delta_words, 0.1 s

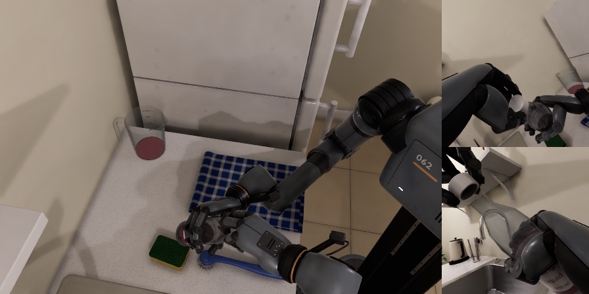R -34 826 382, -27 36 -89, -82 -57 2, 13, tips 18 27 121, 25 61 121, 6 52 125, -14 60 119. L 33 715 365, -45 80 40, 69 60 -42, 22, tips 17 -27 123, 25 -68 125, 6 -63 125, -14 -42 56. Camera 1021, 0 78 63, 100 0 0

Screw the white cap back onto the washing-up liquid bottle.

R right 0 tipaway 0 close 13t502531489i499490497m500484492r500499500 L left 7 down 6 tipaway 3 cw 4 tipright 5 close 15t503473490i499518495m500510496r500500501
